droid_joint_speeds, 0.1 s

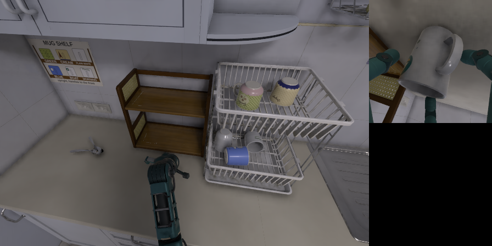R joints -12 11 116 -20 -79 -110, 552 105 71, 44 39 -81, -65 76 1, 94, tips 0 -57 152, 47 27 152, -47 27 152. Torso joints 672. Base. Head -1 41. Camera 114 -2 725, 75 -2 -66, -2 -100 0

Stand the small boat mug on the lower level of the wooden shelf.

[0.00, 0.01, -0.03, 0.00, 0.02, 0.01, 0.37, 0.000, -0.043, 0.007, 0.000, 0.000, 0.000, 0.000, 0.000, 0.000, 0.000, 0.000, 0.000, 0.00, 0.00, 0.00]
